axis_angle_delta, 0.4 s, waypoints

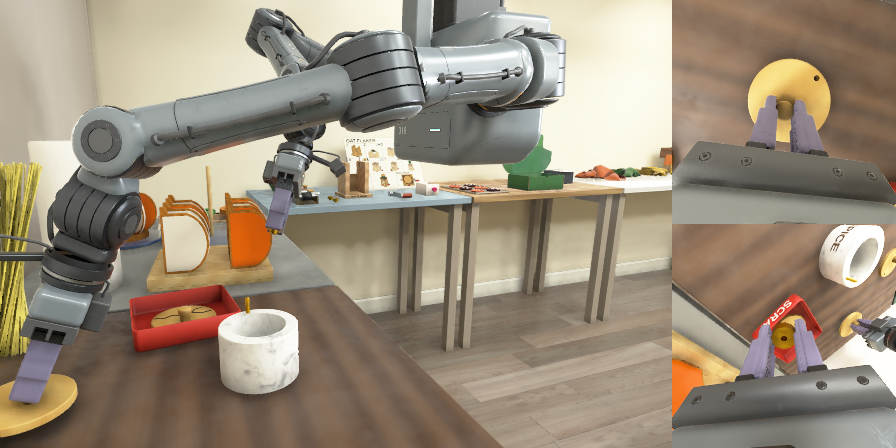R 416 61 159, 36 34 -87, 24 86 44, 27. L 746 297 50, 42 2 -91, 6 -100 0, 20. Base. Camera 570 819 324, -33 -92 -21, -94 34 0

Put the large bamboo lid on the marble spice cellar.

right position: 0.0 0.0 0.0; gripper: 0.0
left position: -12.6 -0.2 8.6; rotation: -0.01 0.00 -1.00 22.2; gripper: 0.0
base: 0.0 0.0 0.0
